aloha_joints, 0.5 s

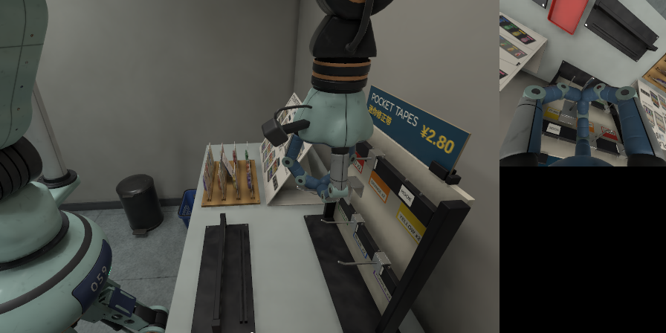R joints 11 24 76 1 73 -100, 534 -99 312, 0 0 -100, 1 100 0, 1, tips 0 -11 131, 6 3 132, -6 4 132. Torso joints 287. Base. Camera 420 -374 530, 4 85 -53, 100 -6 -2
[0.186, 0.414, 1.326, 0.022, 1.283, -1.749, 0.00, 0.000, -0.011, 0.131, 0.006, 0.003, 0.132, -0.006, 0.004, 0.132, 0.287, 0.000, 0.000, 0.000]

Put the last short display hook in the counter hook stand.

[0.166, 0.621, 0.940, 0.023, 1.449, -1.735, 0.00, 0.000, -0.008, 0.130, 0.003, 0.001, 0.130, -0.003, 0.002, 0.129, 0.287, 0.000, 0.000, 0.000]
